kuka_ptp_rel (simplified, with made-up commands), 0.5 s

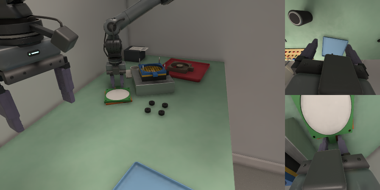R joints 60 11 -98 50 -60 -13 -1, 516 -118 28, 0 0 -100, 79 62 0, 35. L joints -59 87 42 139 -80 -14 135, 251 390 269, 0 0 -100, 0 -100 0, 94. Torso joints 745. Base. Camera -56 527 453, 47 -73 -50, -84 -54 -2

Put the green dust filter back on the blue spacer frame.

R: PTP_REL {A1 -0.39, A2 -0.48, A3 -0.22, A4 -1.16, A5 0.52, A6 0.28, A7 -0.58}
R: GRIP(0.3)
